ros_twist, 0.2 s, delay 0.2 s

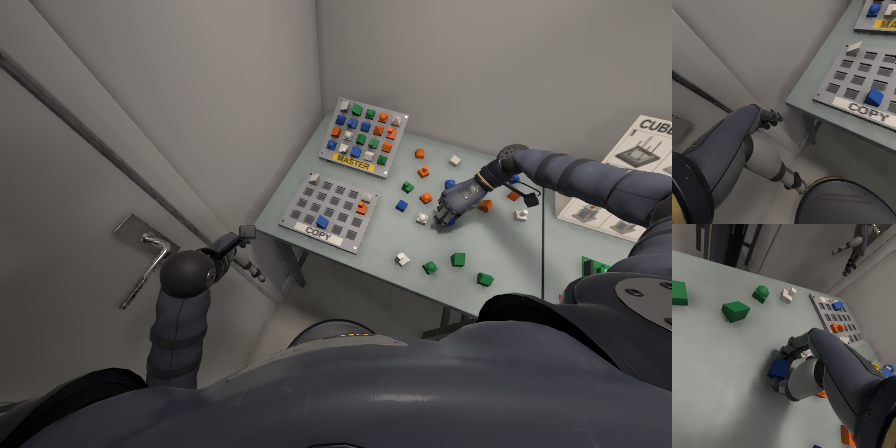R 412 -407 20, 0 0 -100, -23 97 0, 25, tips 15 26 124, 24 67 125, 6 66 125, -10 40 65, -21 39 59. L 355 154 93, -5 -32 -94, -91 -37 17, 96, tips 15 12 123, 21 -106 124, 4 -106 125, -13 -107 122, -28 -104 102. Base. Camera 114 -11 653, 47 -8 -88, -17 -99 0

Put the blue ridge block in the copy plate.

right_twist: {linear: {x: 0.000, y: -0.002, z: 0.088}, angular: {x: 0.00, y: 0.00, z: 0.00}}
right_gripper: {position: 0.008}
right_thumb: {thumb_x: 0.000, thumb_y: 0.005, thumb_z: -0.001}
right_index: {index_x: -0.001, index_y: -0.010, index_z: 0.000}
right_middle: {middle_x: 0.002, middle_y: -0.011, middle_z: -0.003}
right_ring: {ring_x: 0.000, ring_y: 0.002, ring_z: -0.009}
right_little: {little_x: 0.000, little_y: 0.005, little_z: -0.004}
left_twist: {linear: {x: 0.000, y: 0.000, z: 0.000}, angular: {x: 0.00, y: 0.00, z: 0.00}}
left_gripper: {position: 0.096}
left_thumb: {thumb_x: 0.000, thumb_y: 0.000, thumb_z: 0.000}
left_index: {index_x: 0.000, index_y: 0.000, index_z: 0.000}
left_middle: {middle_x: 0.000, middle_y: 0.000, middle_z: 0.000}
left_ring: {ring_x: 0.000, ring_y: 0.000, ring_z: 0.000}
left_little: {little_x: 0.000, little_y: 0.000, little_z: 0.000}
cmd_vel: {linear: {x: 0.000, y: 0.000}, angular: {z: 0.00}}
